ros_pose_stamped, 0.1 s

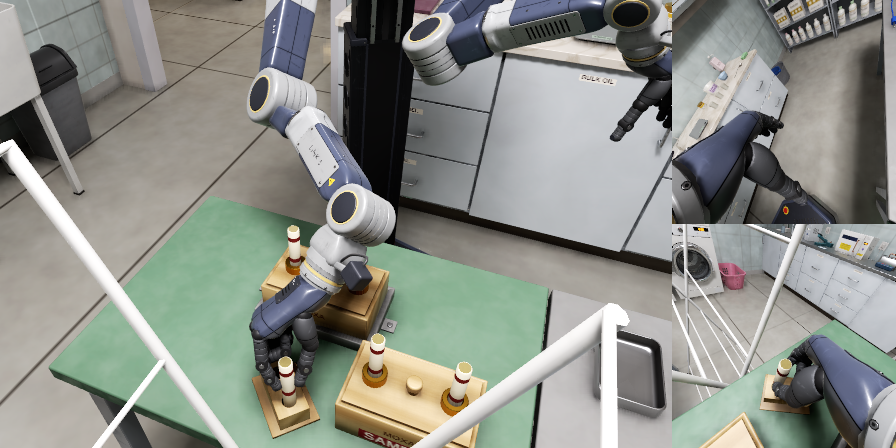R 713 -290 84, 43 1 -90, 3 -100 0, 5, tips 15 32 124, 16 61 125, 7 44 65, -10 41 58, -21 40 52. L 448 316 255, 4 -2 -100, 20 -98 3, 96, tips 15 12 123, 21 -106 124, 4 -106 125, -13 -107 122, -28 -104 102. Base. Camera 1086 -282 682, -74 11 -66, 14 99 1
right_pose: {position: {x: 0.7131, y: -0.2903, z: 0.0842}, orientation: {x: -0.975, y: -0.015, z: -0.220, w: 0.002}}
right_gripper: {position: 0.0053}
right_thumb: {thumb_x: 0.0153, thumb_y: 0.0323, thumb_z: 0.1241}
right_index: {index_x: 0.0158, index_y: 0.0608, index_z: 0.1255}
right_middle: {middle_x: 0.0068, middle_y: 0.0443, middle_z: 0.0646}
right_ring: {ring_x: -0.0096, ring_y: 0.0408, ring_z: 0.0581}
right_little: {little_x: -0.0210, little_y: 0.0402, little_z: 0.0524}
left_pose: {position: {x: 0.4478, y: 0.3158, z: 0.2553}, orientation: {x: 0.995, y: 0.101, z: 0.017, w: 0.014}}
left_gripper: {position: 0.0960}
left_thumb: {thumb_x: 0.0150, thumb_y: 0.0120, thumb_z: 0.1231}
left_index: {index_x: 0.0211, index_y: -0.1057, index_z: 0.1242}
left_middle: {middle_x: 0.0040, middle_y: -0.1062, middle_z: 0.1253}
left_ring: {ring_x: -0.0126, ring_y: -0.1069, ring_z: 0.1215}
left_little: {little_x: -0.0282, little_y: -0.1044, little_z: 0.1022}
base: {forward: 0.0000, left: 0.0000, turn_left: 0.000}

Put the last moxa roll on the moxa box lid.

right_pose: {position: {x: 0.7126, y: -0.2900, z: 0.1039}, orientation: {x: -0.975, y: -0.015, z: -0.220, w: 0.003}}
right_gripper: {position: 0.0000}
right_thumb: {thumb_x: 0.0162, thumb_y: 0.0401, thumb_z: 0.1221}
right_index: {index_x: 0.0168, index_y: 0.0535, index_z: 0.1235}
right_middle: {middle_x: 0.0068, middle_y: 0.0453, middle_z: 0.0630}
right_ring: {ring_x: -0.0101, ring_y: 0.0413, ring_z: 0.0576}
right_little: {little_x: -0.0207, little_y: 0.0402, little_z: 0.0523}
base: {forward: -0.0001, left: 0.0001, turn_left: 0.000}
